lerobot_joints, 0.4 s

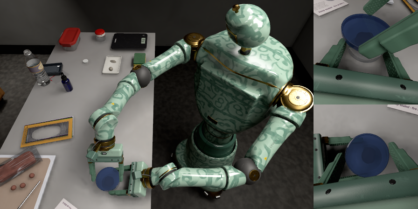R joints 94 11 -66 44 -125 82 -39, 725 -72 57, 40 40 -83, 71 -70 0, 85. L joints 69 8 -54 63 -132 39 -19, 710 -59 14, 62 -68 -38, -74 -68 0, 73. Torso joints 311. Camera 788 238 788, -44 -45 -78, -71 70 0
{"right_j1.pos": 93.6, "right_j2.pos": 10.6, "right_j3.pos": -66.0, "right_j4.pos": 43.8, "right_j5.pos": -124.7, "right_j6.pos": 82.0, "right_j7.pos": -39.5, "right_grip.pos": 78, "left_j1.pos": 69.2, "left_j2.pos": 7.6, "left_j3.pos": -54.2, "left_j4.pos": 63.4, "left_j5.pos": -131.5, "left_j6.pos": 39.2, "left_j7.pos": -19.3, "left_grip.pos": 66, "t1.pos": 311.3}

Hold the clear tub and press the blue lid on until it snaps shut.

{"right_j1.pos": 93.2, "right_j2.pos": 11.2, "right_j3.pos": -66.0, "right_j4.pos": 45.0, "right_j5.pos": -124.9, "right_j6.pos": 82.0, "right_j7.pos": -38.9, "right_grip.pos": 69, "left_j1.pos": 69.3, "left_j2.pos": 7.5, "left_j3.pos": -54.2, "left_j4.pos": 63.2, "left_j5.pos": -131.4, "left_j6.pos": 39.2, "left_j7.pos": -19.4, "left_grip.pos": 64, "t1.pos": 311.3}
